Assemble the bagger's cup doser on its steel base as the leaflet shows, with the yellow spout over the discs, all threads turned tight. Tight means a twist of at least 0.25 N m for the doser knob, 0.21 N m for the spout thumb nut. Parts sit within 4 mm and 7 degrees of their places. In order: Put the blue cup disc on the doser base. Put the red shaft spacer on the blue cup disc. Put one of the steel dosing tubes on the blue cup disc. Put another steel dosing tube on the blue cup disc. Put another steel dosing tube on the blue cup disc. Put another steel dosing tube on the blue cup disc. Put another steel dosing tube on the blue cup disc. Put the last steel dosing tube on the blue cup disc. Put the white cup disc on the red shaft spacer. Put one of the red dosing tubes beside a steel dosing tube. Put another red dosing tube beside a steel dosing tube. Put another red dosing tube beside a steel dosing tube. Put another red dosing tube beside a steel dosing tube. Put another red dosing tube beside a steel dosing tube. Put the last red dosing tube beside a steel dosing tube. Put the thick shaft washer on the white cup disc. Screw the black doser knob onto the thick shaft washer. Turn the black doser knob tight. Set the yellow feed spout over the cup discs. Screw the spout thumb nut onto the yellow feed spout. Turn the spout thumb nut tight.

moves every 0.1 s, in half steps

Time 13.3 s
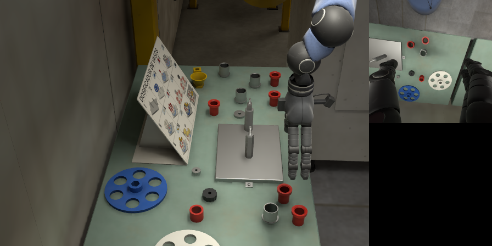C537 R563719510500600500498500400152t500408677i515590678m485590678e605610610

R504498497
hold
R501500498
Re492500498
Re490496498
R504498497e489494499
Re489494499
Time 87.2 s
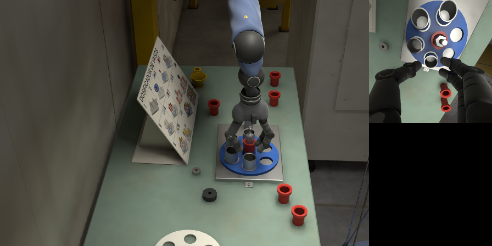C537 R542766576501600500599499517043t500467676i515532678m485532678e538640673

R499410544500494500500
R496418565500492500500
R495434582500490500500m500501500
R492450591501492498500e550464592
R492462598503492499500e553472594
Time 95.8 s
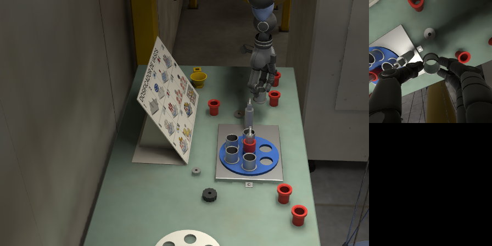C537 R559762642499600500557500582031t500473676i515526678m485527678e585634740

R529502396500492500500e417504428
R522504397500492500500e417510419
R512504395498492499500e418506411
R504504393498492499500
R497506393500492500500
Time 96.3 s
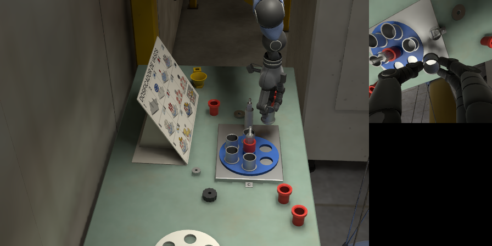C537 R562764614499600501551500586031t500473676i515526678m485527678e560635715

R494510395500492500500
R489512396498492499500e443516405
R489516397498492499500e449518405
R487520405499494502500e457520413
R488522417499496502500
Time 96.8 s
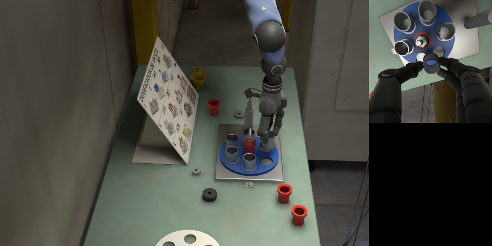C537 R559769587500600501545499589031t500473676i515526678m485527678e543639685

R492522441
R496524467
R500520487
R502512496
R503506499
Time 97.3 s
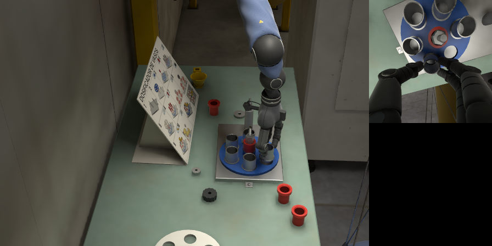C537 R558775580500600500545500589031t500473676i515526678m485527678e539645676

R503504499t500522492i500481494m500481494
hold
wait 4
R501498498
hold
hold
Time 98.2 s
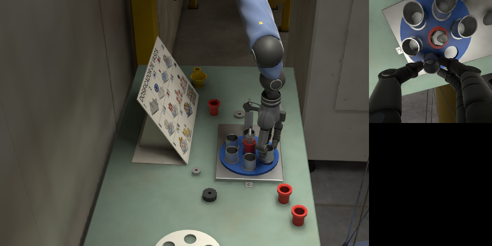C537 R557776580499600500545500589031t500473676i515526678m485527678e539646676

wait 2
R501498498501498498500
R501500498502498496500
R501504498
R504506497
R504506497
